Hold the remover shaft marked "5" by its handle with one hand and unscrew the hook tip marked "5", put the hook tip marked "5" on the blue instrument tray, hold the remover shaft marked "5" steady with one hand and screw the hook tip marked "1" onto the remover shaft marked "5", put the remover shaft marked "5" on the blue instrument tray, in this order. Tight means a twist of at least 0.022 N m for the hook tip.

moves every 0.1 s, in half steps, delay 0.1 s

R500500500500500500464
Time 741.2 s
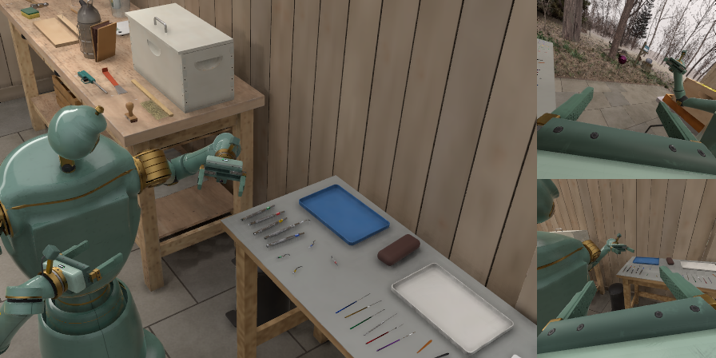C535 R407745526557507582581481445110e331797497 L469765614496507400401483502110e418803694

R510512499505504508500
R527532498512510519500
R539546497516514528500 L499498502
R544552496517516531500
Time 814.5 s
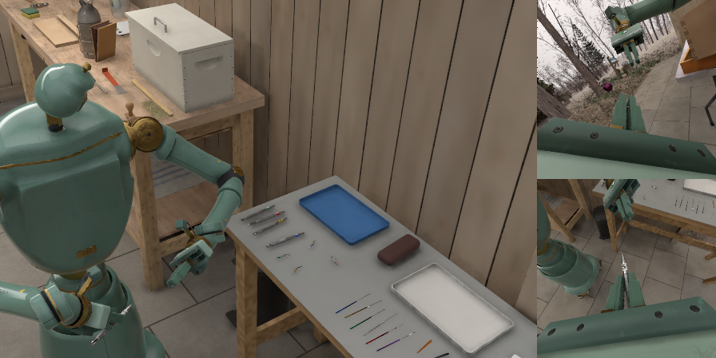C535 R420766491540574554590481460009e336741497 L450776524469500405446582517004e475777649

L605534504493472414500e540434515
L594526507495476422500e547412507
L597524513498478425500e541412506
L606524521502478415500
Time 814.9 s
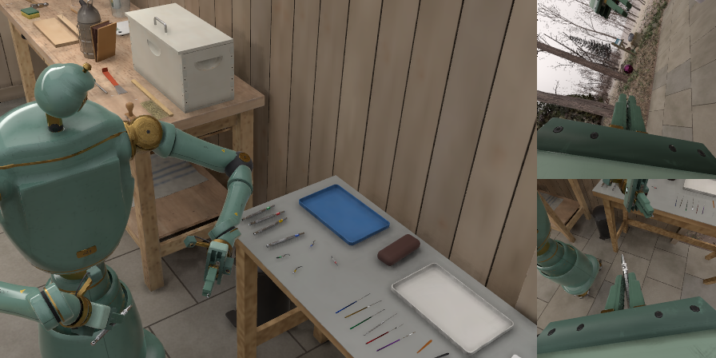C535 R420766491540574554590481460009e336741497 L471782525489508401500600508004e482762651

L614522528505478405500
L615518534511480399500
L615514538515482400500
L612510543518484399500
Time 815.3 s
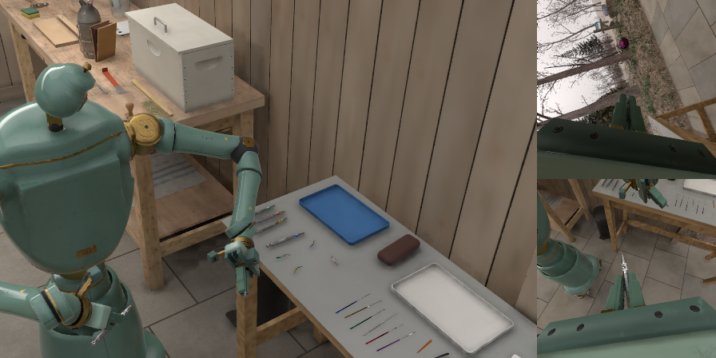C535 R420766491540574554590482460009e336741497 L495786532511514402563575518004e485752654

L607506547522488401500
L604502552527490400500
L597500556531492402500
L593498558532494403500
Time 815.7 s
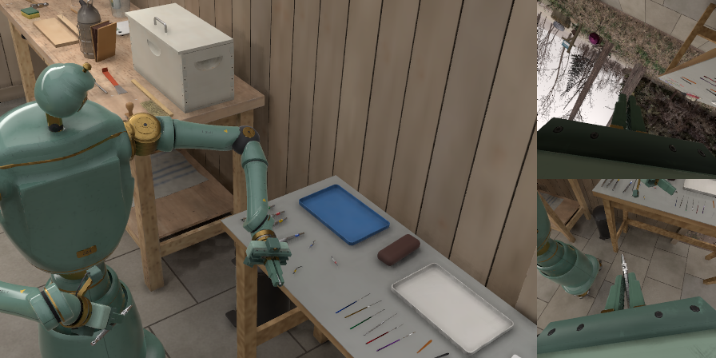C535 R420766491540574554590482460009e336741497 L516786543530517406594511532004e485746659

L591496561537494403500
L588494564542496406500
L582494565545498408500
L578494568550500409500
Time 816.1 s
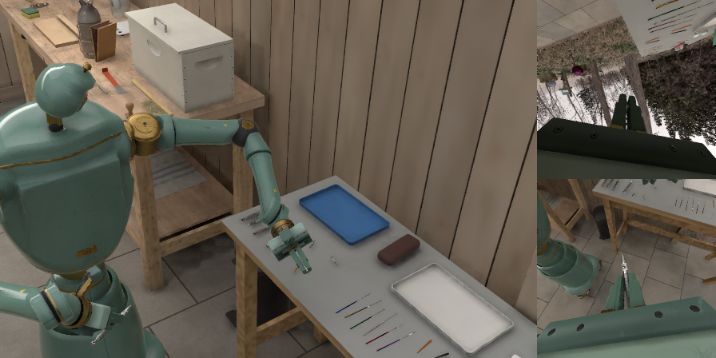C535 R420766491540574554590482460009e336741497 L533786554542519411581448528004e485743662

L575496570553502411500
L569494571554506413500
L563494570557510415500
L556500570561512417500
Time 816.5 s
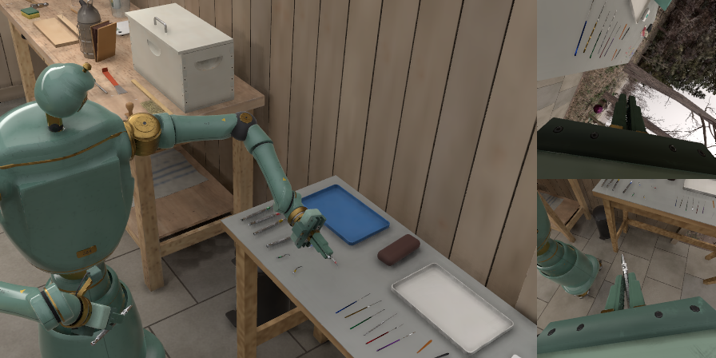C535 R420766491540574554590482460009e336741497 L549785571553522418524404490004e483740669

L554504574563516421500
L550512576566520425500
L546518576569520432500
L540524577569520439500
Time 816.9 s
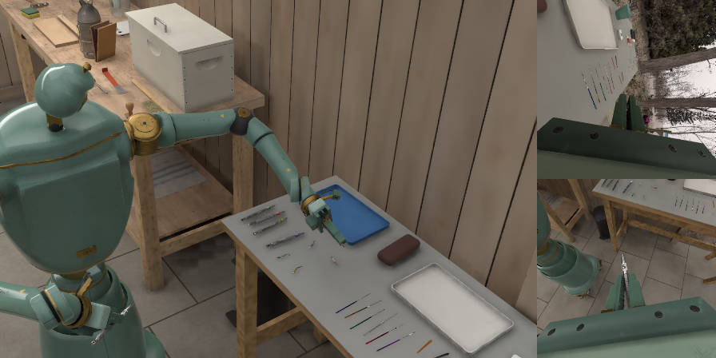C535 R420766491540574554590482460009e336741497 L560787586556531423469422446004e481738672

L537526578568520445500
L532530575563520453500
L529532573560520461500
L528532575557518467500
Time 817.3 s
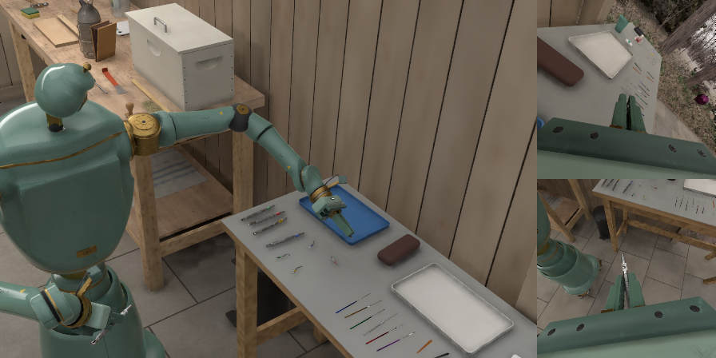C535 R420766491540574554590482460009e336741497 L567793602558545432440468427004e480736675

L526534581561518469500
L526538590564518471500
L523540598549508487500
L521542606524494510500
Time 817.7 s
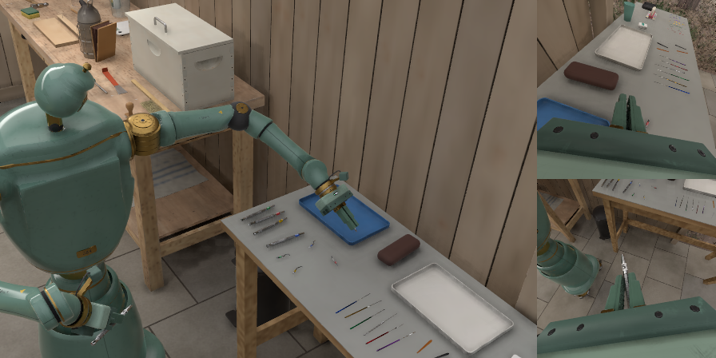C535 R420766491540574554590481460009e336741497 L573801621560560447429509430004e480736676

L513542599508484521500
L509536582503484523500
L503528562500486519500
L500522547501490514500
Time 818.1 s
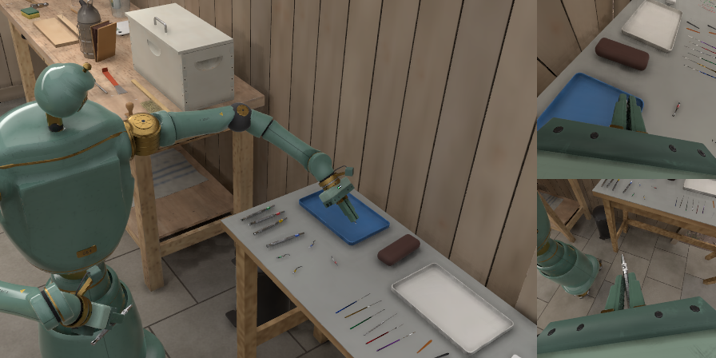C535 R420766491540574554590481460009e336741497 L575808638556570455436501423004e480737675

L501514529500494507500
L500506512
hold
hold
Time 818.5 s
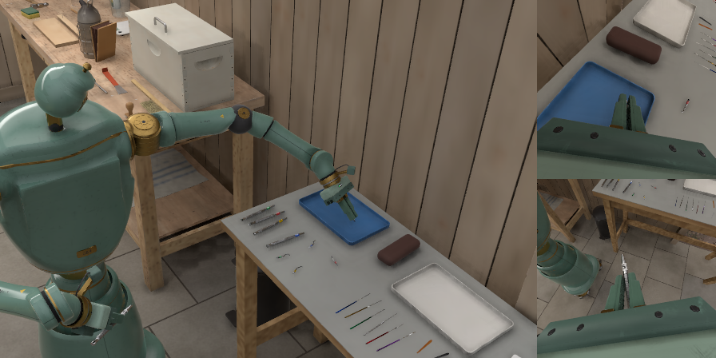C535 R420766491540574554590482460009e336741497 L575810642555572457439500421004e481738674

hold
L510524494500500500509
L518546490
L515548490
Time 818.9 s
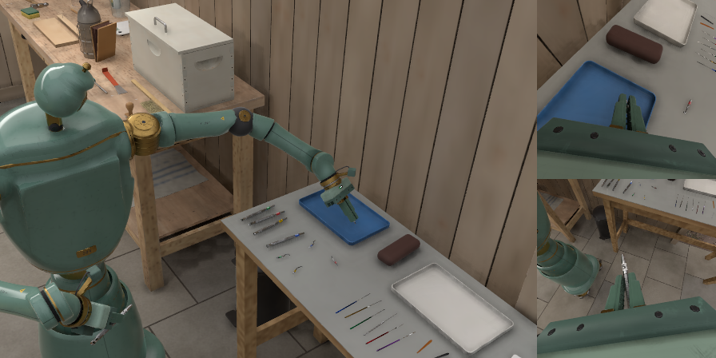C535 R420766491540574554590481460009e336741497 L577815641554572457438499421004e483742669

L507532497
L499516502
L495510504
L495508504
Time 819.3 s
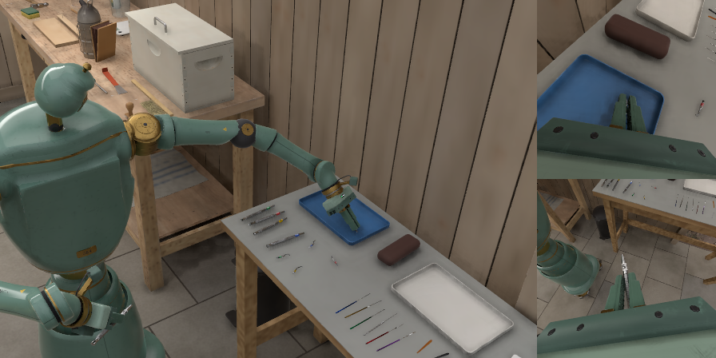C535 R420765491540574554590481460009e336741497 L577820641555572457438500421004e483746665

L496506502
L499504502
hold
hold
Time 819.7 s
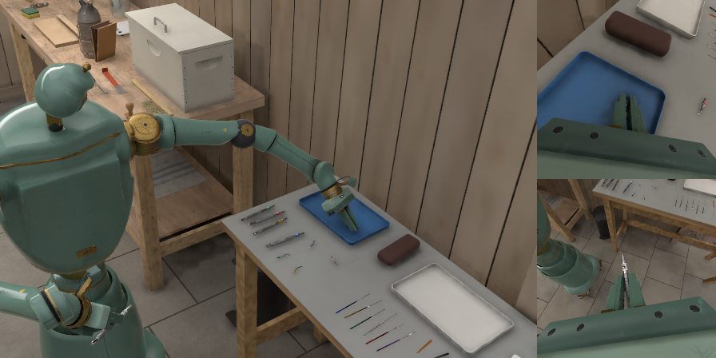C535 R420766491540574554590481460009e336741497 L577821641555572457438500421005e483746665

hold
L500498500
L500496500500498500519
hold
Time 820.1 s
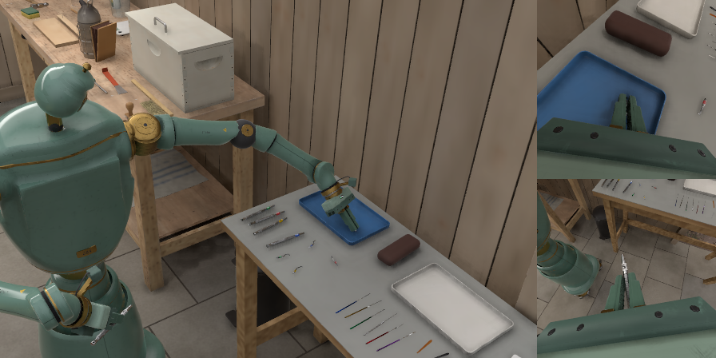C535 R420766491540574554590482460009e336741497 L577821641555572457439500421008e483746665

L497496501500500500500
hold
hold
hold
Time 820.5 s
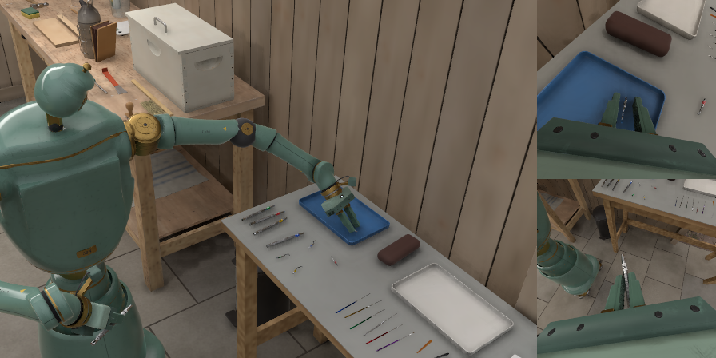C535 R420766491540574554590482460009e336741497 L577820641555572457439500421023e483745666

hold
hold
hold
L500484500
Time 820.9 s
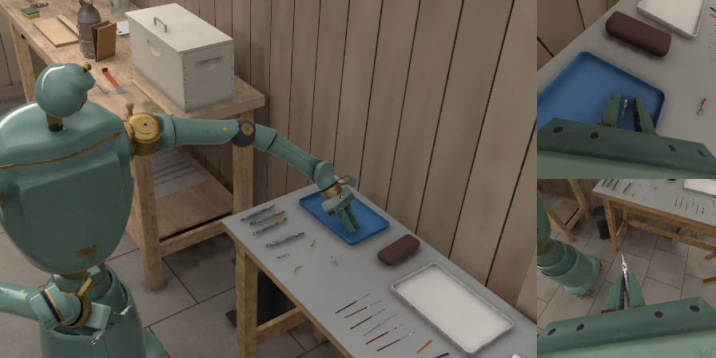C535 R420766491540574554590482460009e336741497 L577820641555572457439500421023e483745666

L499464497502502501512
L490438482503508502500
L478424463506516506500
L464436439509524508500
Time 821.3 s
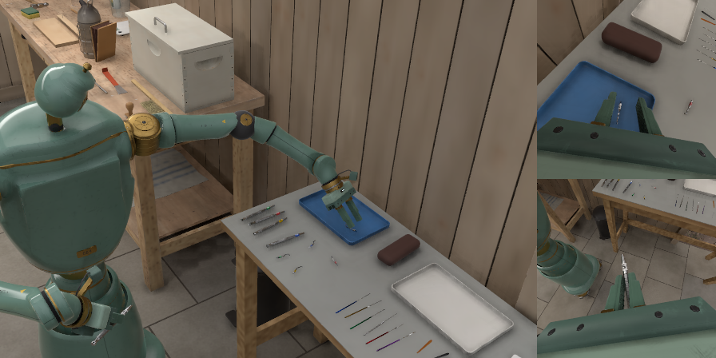C535 R420766491540574554590482460009e336741497 L575809637551574456435500424035e482738672

L455458420513528510500
L449482407514530511500
L446498403513532510500
L446512407513532510500
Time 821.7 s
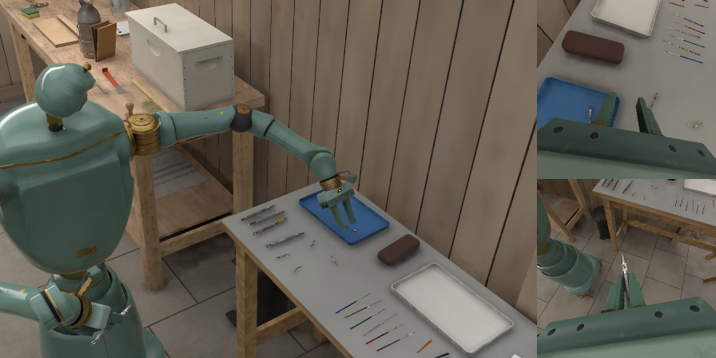C535 R420766491540574554590482460009e336741497 L565805619536581454420502440035e482736671

L451522417513530510500
L462532435513530510500
L472536458513530510500
L484524479508518507500
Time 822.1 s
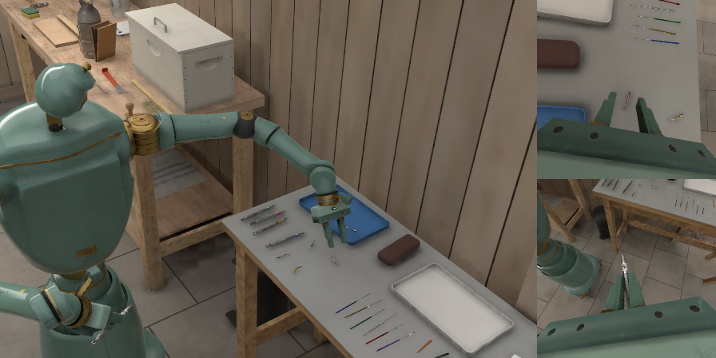C535 R420766491540574554590482460009e336741497 L557811605520588456409501459035e486737661

L494508494502506504500
L497500501
hold
hold
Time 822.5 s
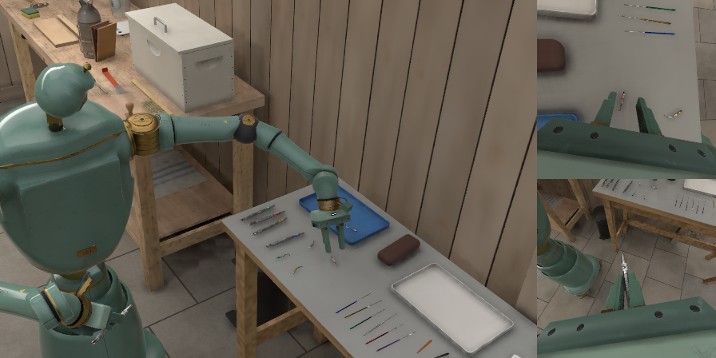C535 R420766491540574554590482460009e336741497 L556812604518589457408499461035e486738659

hold
hold
L505522496498500499482
L511544493
L510548492
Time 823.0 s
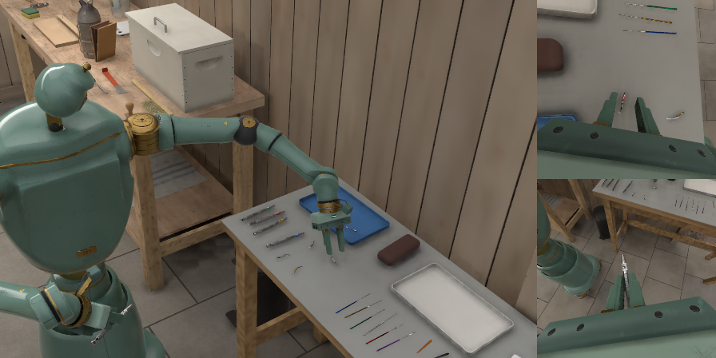C535 R420766491540574554590481460009e336741497 L558817603518588456408499461017e487740655

L506536494501500498500
L502522497
L499514497
L500510500
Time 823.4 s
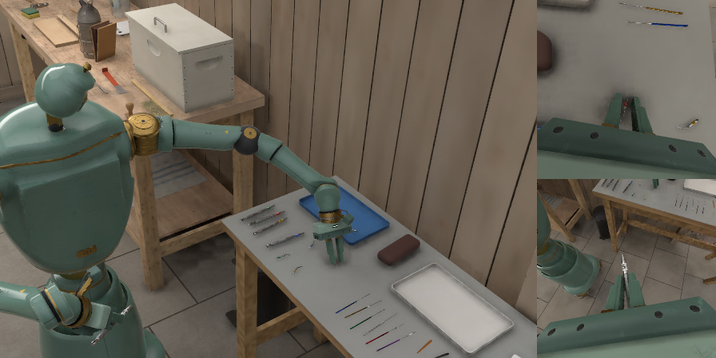C535 R420766491540574554590481460009e336741497 L558823602518588457408500461017e487744651

hold
L500502500
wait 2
L500500500500500500495
L500498500500500500483
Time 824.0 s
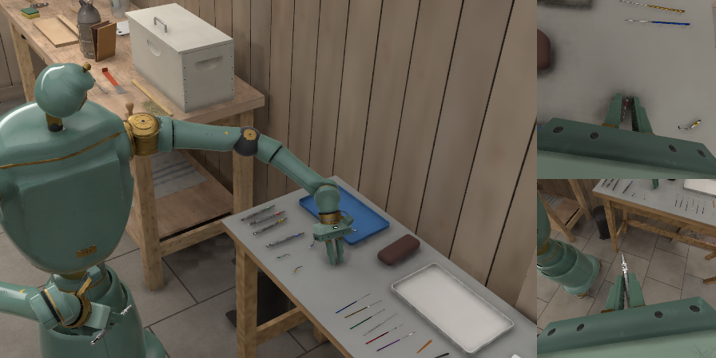C535 R420766491540574554590481460009e336741497 L558823602518588457408500461012e487744651

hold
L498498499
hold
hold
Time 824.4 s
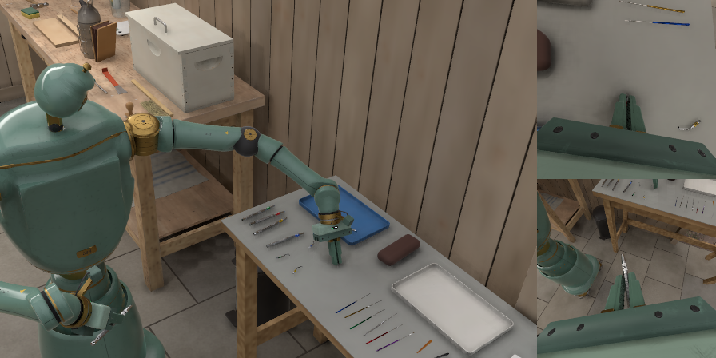C535 R420766491540574554590482460009e336741497 L558823602518588457408500461004e487744651

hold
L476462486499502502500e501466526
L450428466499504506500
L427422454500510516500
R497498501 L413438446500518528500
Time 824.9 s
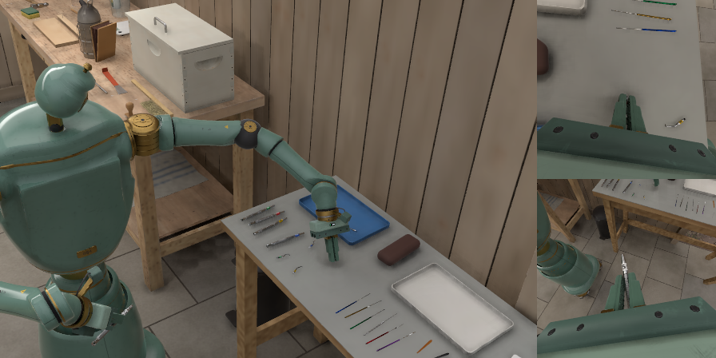C535 R420766491540574554590482460009e336741497 L552814597515588456407498463004e487736657

L408450440499520532500
L402452437500518531500
L402454437500518528500
L401456436498518527500
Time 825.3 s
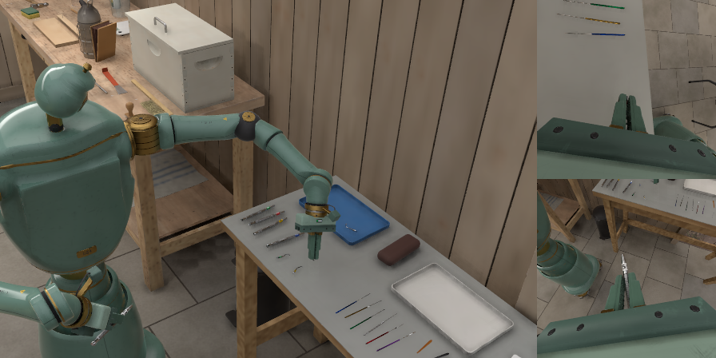C535 R420766491540574554590482460009e336741497 L533804585492589455406478475004e487733656

L401460436499516525500e505482475
L402462434500514523500
L402462434500514523500
L401466436500514523500
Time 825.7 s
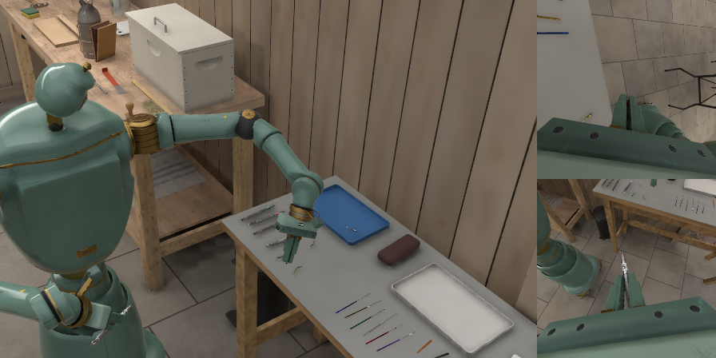C535 R420765491540574554590482460009e336741497 L513796571472586457409462485004e488730651

L403466435498514522500
L403466435498514522500
L403466435498514522500
L404468434498512522500
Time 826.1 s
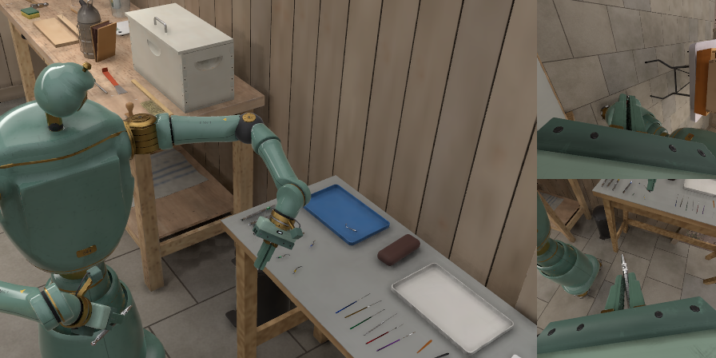C535 R420766491540574554590482460009e336741497 L493789557454579460415448494004e489730642

L404470434498512522500e500494442
L404470434499514521500
L406468435499514521500
L406468435498512522500
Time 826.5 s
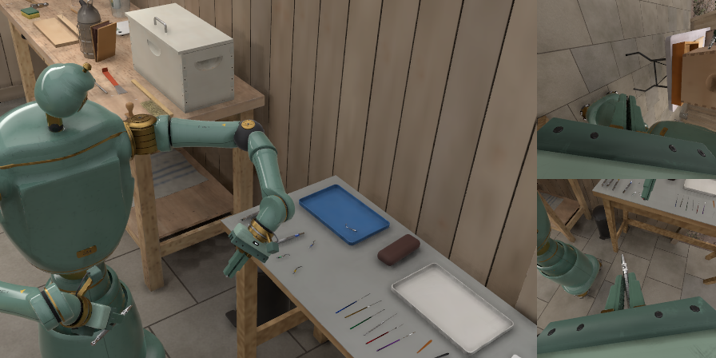C535 R420766491540574554590482460009e336741496 L473783542439571465423436502004e489729628

L404470434497512524500
L407472433497514524500
L407472433499516525500
L410472432499516525500
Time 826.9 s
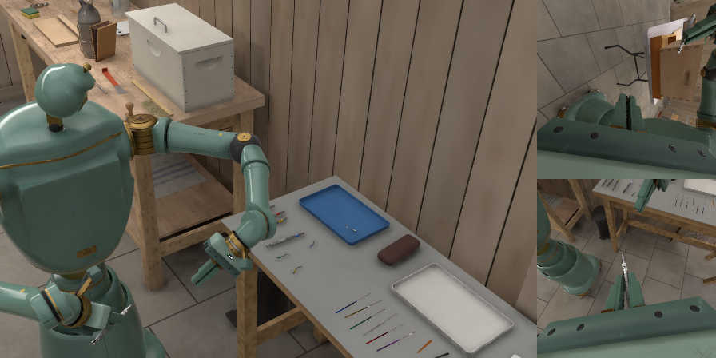C535 R420766491540574554590482460009e336741496 L454777528425559471436424510004e485732612

L408470431497516528500e458518407
L413472434499516530500
L435478449499514525500
L458486465498510520500
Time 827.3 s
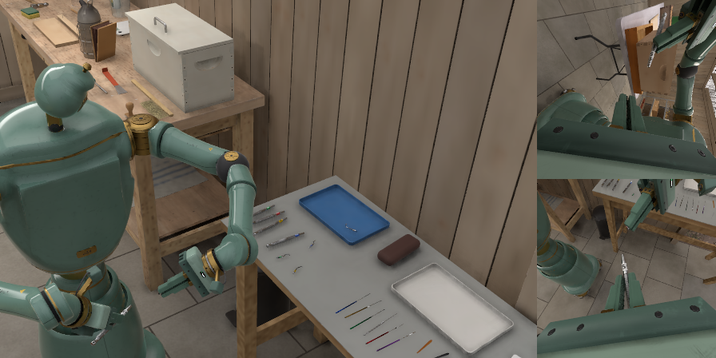C535 R420766491540574554590482460009e336741497 L435771513411543482454413517004e475736593

L470488475498508515500
L474490477498508515500
L474492477499510518500
L478492478500512519500
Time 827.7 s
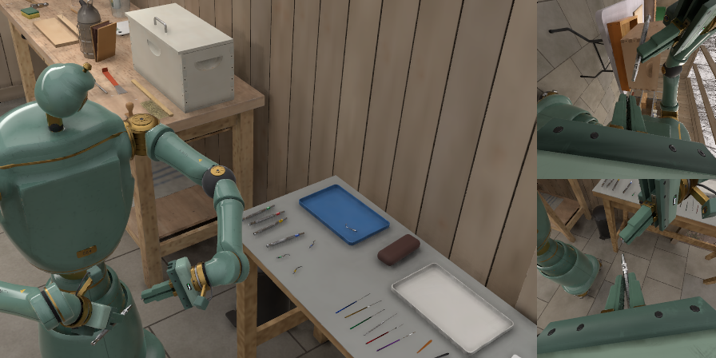C535 R420766491540574554590482460009e336741497 L429769508406531487467408520004e466740584

L487492487499508513500
L493496496
L499498502
hold
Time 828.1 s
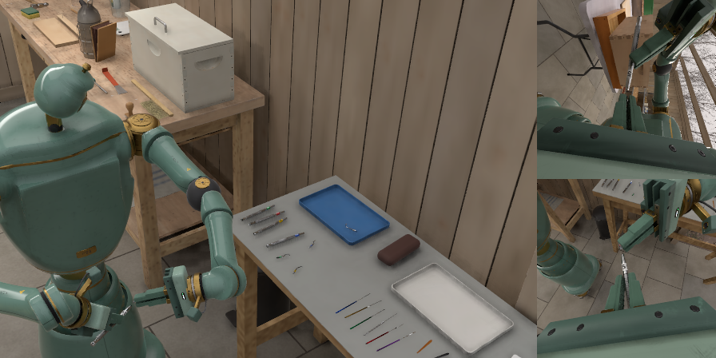C535 R420766491540574554590482460009e336741497 L427768505403524492475406522004e461742579

hold
hold
hold
L499500497504500498500
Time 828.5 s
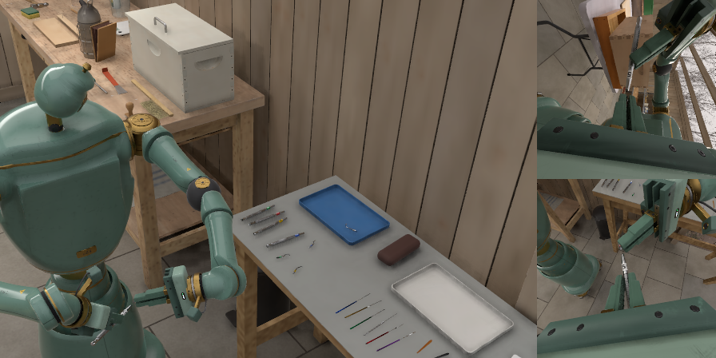C535 R420766491540574554590482460009e336741497 L427768505403524492475406522004e461742579

L498500492508498495500
L495500492
L496498495
L496498495
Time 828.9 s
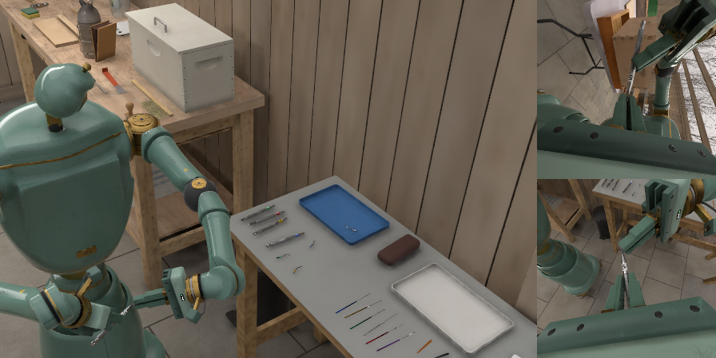C535 R420766491540574554590482460009e336741497 L426768504404526492473406519004e458741577

L497498493
L496498495
L495498497499500497500
L497498498493498484500
